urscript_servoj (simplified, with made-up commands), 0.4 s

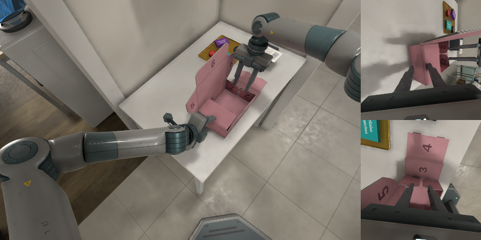R joints 91 13 -113 40 -59 80 -110, 771 -159 881, -15 17 -97, -75 -67 0, 48. L joints 87 36 -112 118 -146 40 -28, 612 18 875, 47 -53 -71, 47 -53 70, 48. Torso joints 697. Base. Camera 288 115 1539, 48 2 -88, -14 -99 -10
right: servoj([1.5851, 0.2356, -1.9763, 0.6966, -1.0237, 1.4006, -1.9272])
right: rq_move(160)
left: servoj([1.5135, 0.6213, -1.9516, 2.0669, -2.5418, 0.7041, -0.4835])
left: rq_move(160)
set_torso([0.697])
set_base([0.000, 0.000, 0.0000])

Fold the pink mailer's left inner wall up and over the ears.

right: servoj([1.5739, 0.2247, -1.9839, 0.6870, -1.0309, 1.3955, -1.9239])
right: rq_move(157)
left: servoj([1.6677, 0.4695, -2.0579, 1.9355, -2.2079, 0.6792, -0.5943])
left: rq_move(159)
set_base([0.000, 0.000, 0.0001])
